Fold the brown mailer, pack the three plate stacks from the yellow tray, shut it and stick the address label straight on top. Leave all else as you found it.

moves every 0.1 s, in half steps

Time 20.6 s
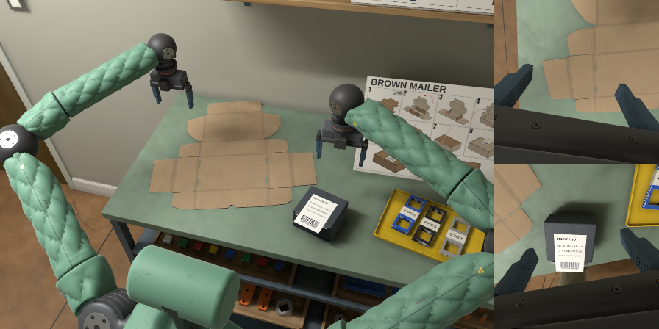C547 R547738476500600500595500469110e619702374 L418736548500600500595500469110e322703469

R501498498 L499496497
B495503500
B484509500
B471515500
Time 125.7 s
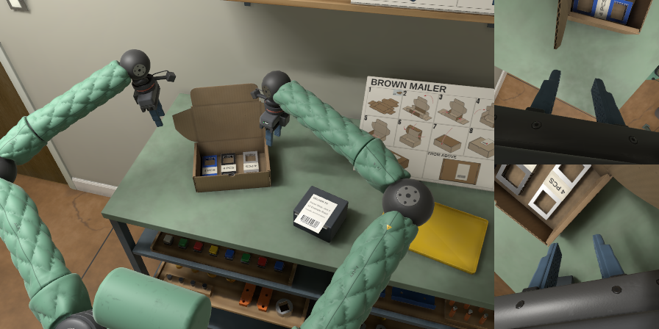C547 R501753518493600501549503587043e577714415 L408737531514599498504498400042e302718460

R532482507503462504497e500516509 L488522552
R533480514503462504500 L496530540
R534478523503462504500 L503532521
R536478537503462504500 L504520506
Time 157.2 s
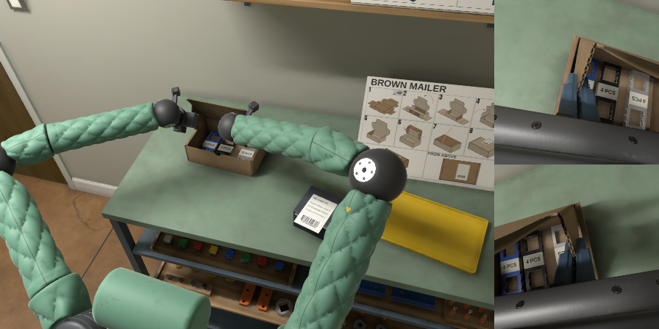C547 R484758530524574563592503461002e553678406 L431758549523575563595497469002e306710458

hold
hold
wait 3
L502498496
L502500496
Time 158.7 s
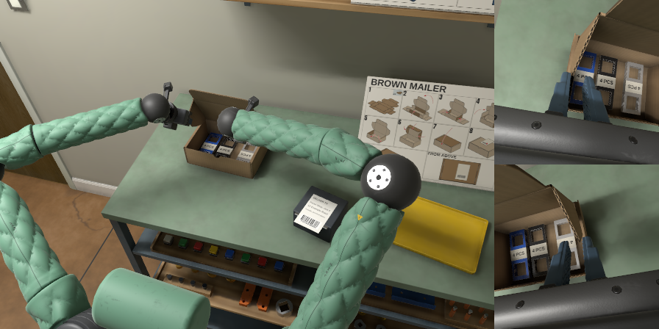C547 R484746519519577561593505464018e558675398 L426749541525577558592499462022e300708453

R551458478481484522500e583544480 L477490507485532508506e490522506
R561458507479484521500e568552497 L478506518482534509500
R554446530479488516500e537546515 L475506519484534510503
R534432549482494509500e494528537 L473504514486534511500
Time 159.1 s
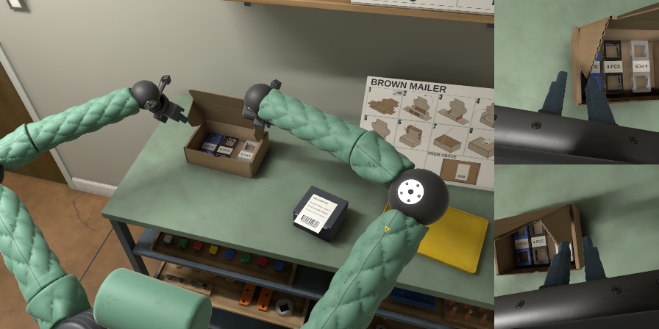C547 R495737522502587550595514472018e571682394 L421750545532585542581499441026e298712453

R517426561486500502500e461514554 L471502510486534511503
R507426570488502497500e438508566 L477500511487534509500
R499434571490504497491e428510572 L484504515488536507504
R471454561488502501500e417512576 L492508516490536506500
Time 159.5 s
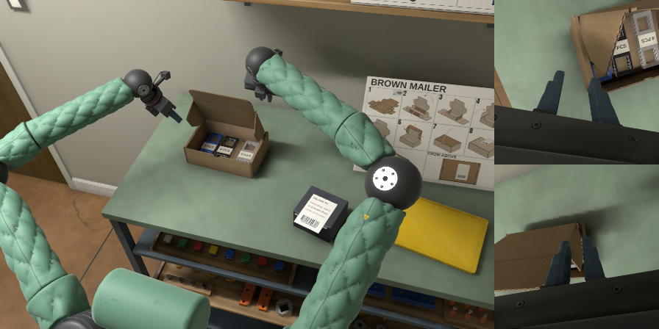C547 R495723537503591542595511470007e562683404 L417751549535590525563497423033e299716456

R441472549488502503484e408514576 L499510515493536505504
R427488532490500502500e416516569 L505510513496538503500
R439494517495500502500e436516551 L509514513499538502504
R467496504e461514535 L516514512502538501500
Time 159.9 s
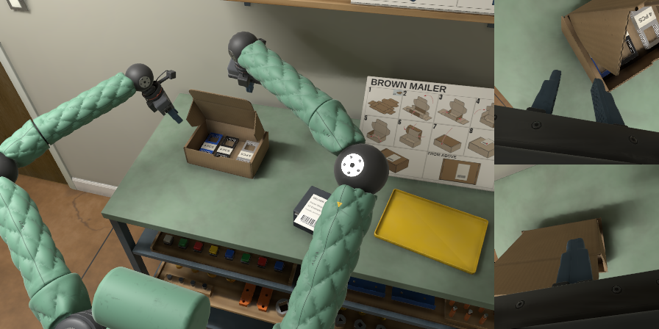C547 R482721544502594535595510469000e547683414 L418755552538592513540496409041e302719460

L521516512503538499505
L523516513502538496500
L522516515502538496504
L520518514504536497500e538522536
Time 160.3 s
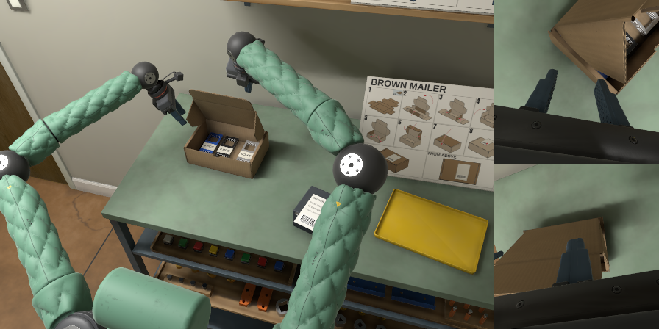C547 R482721544501593535595510469000e546683415 L422759556542591503513497401050e307724466

L520518514504536497504e541520535
L518516513504538497500e545522537
L518516513502538496504e546526538
L520516514502538496500
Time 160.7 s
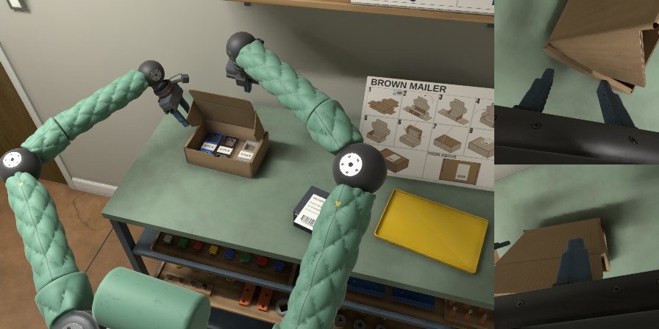C547 R481721544501593536595510469000e546683415 L425763559544590493487498401058e313727471

L518518513503536499503
L517514510503532499500
L512508508503524499500
L508504502
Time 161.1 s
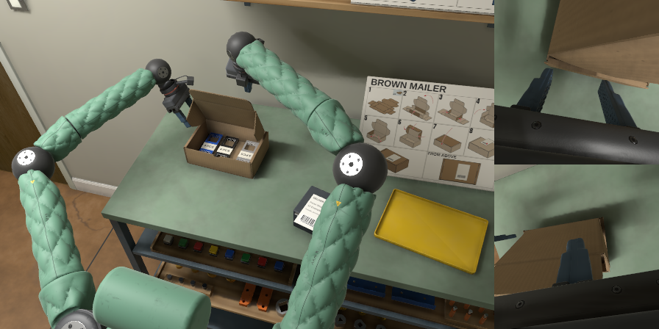C547 R482721544501593535595510469000e546683415 L428766562542589485467500406061e320731476

L504498497500504500500
hold
hold
L509510491502500501500
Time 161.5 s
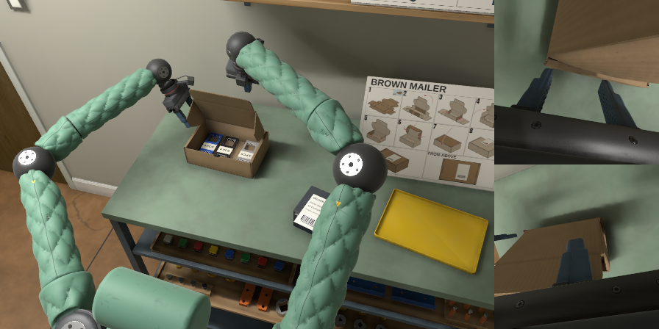C547 R481721544501593536595510469000e546683415 L429766562542589484465500406061e321731476

R497500496 L516522485e514508509
R479504483 L513526486501500503500
R456512466500502500500 L509518491
R436524447 L505516494
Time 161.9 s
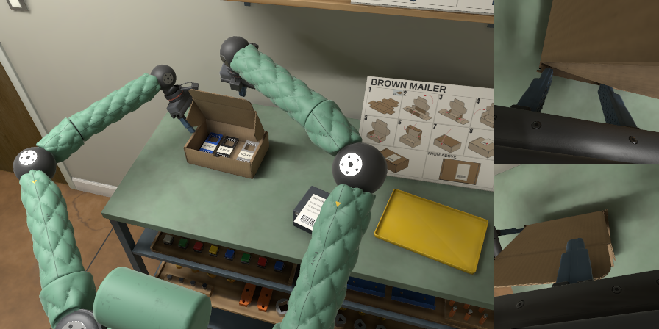C547 R475723540502593535594510468000e546683414 L431772560541590485465500406061e320732476

R426536436e485494504 L503514495
R431550427e491494500
R442562426e498498499
R458576425e508508502
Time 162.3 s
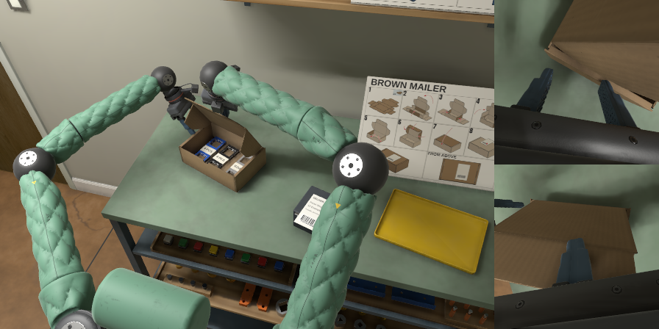C547 R462734526502593536594510468000e545679411 L431773559541590484465499406062e320732476

R470588428e512512503
R479596437e513518511
R481598442497500501500e510522516 L502504501504500502500
R483598448495500502500e507528523 L502506501507500508500
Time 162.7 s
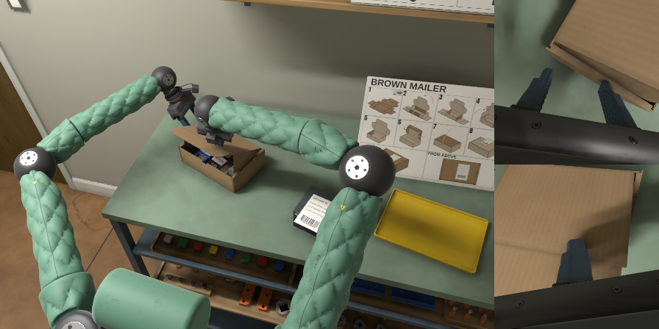C547 R457755513502594535594510468000e549680410 L431773559541590484465499406062e321732477

R483602448490500502500e504534529 L500508500508500515500
R487604458489500504500e502540537 L500508500510500525500
R490606469489500504500e503546541 L499510502513500528500
R496588485492500503500e500544538 L500512500514500527500
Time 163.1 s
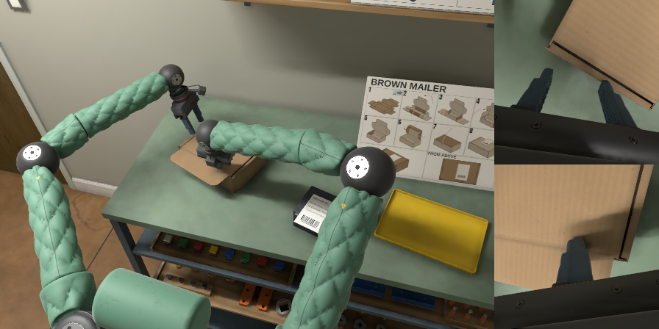C547 R454771507499595531594511467000e550684414 L431773559525596490465499406061e325727477

R498592490e496548540 L499514502512500521500
R499500502500500500510e497510510 L500500500499500497500
R502500505498500499505 L501504503
R501502507
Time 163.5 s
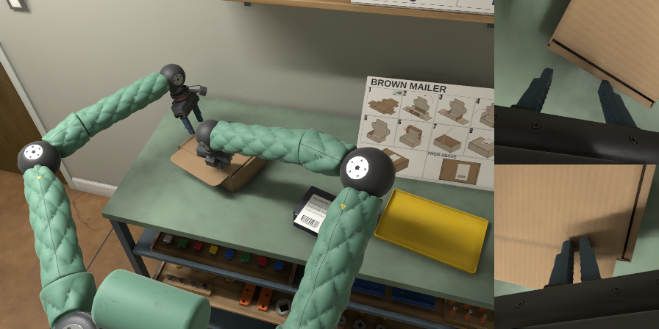C547 R454771508499595532594512467010e550684414 L430773559524596488464498407062e326726477

hold
hold
hold
L504484495502504501500
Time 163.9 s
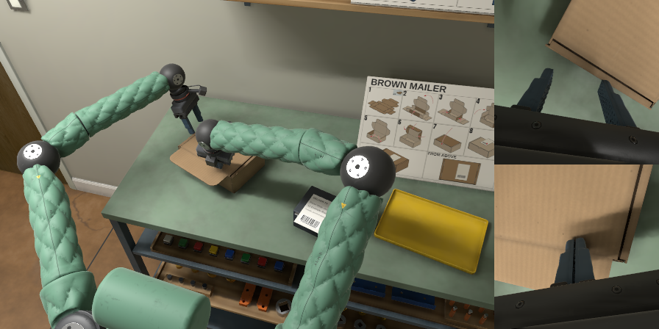C547 R454771507499595531594512467001e550684413 L430773560524597489464499407061e326726477

L505472494502510501500
L510472489505520503500
L511486485505528503500
L514496485505532504500e529502514
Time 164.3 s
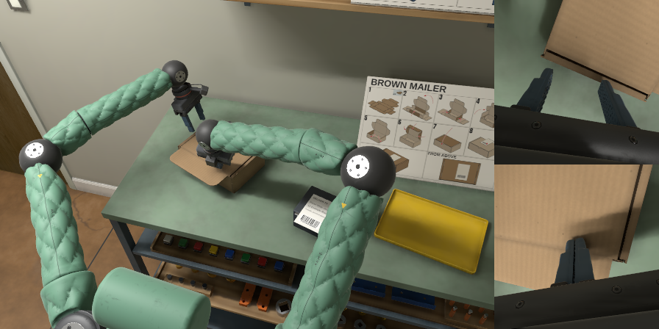C547 R454771507499595532594512467000e550684413 L432769558521597488450500413061e328725478

L513502486505530504500e529502514
L512504488506526505500
L509508491505520504500
L505512494503510504500
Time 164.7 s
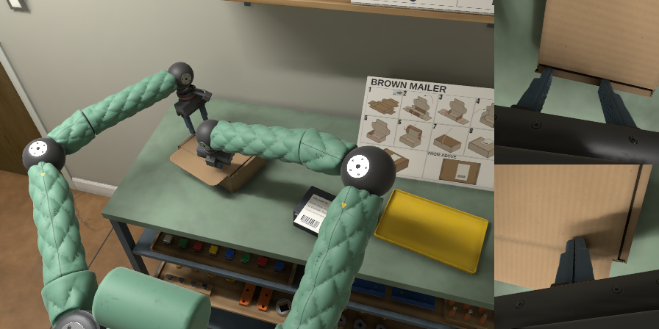C547 R454771507499595532594512467000e550684413 L434771556515598488436501423061e330724478

L502516496503504504500
L501516498503500504500
L501520498503500504500
L501522498
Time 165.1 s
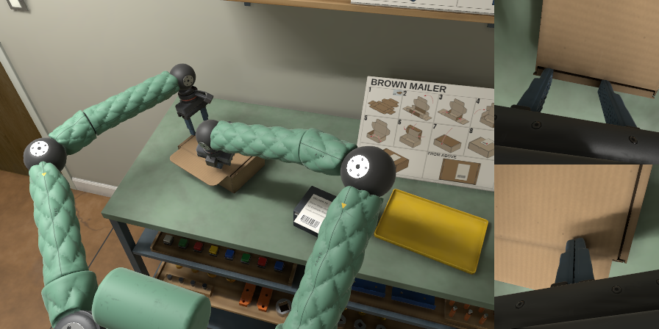C547 R454771507499595532594512467000e550684414 L434772556513599490436501423061e331725479

hold
hold
L501510498
L501500498e509502504
L500502500501498498500
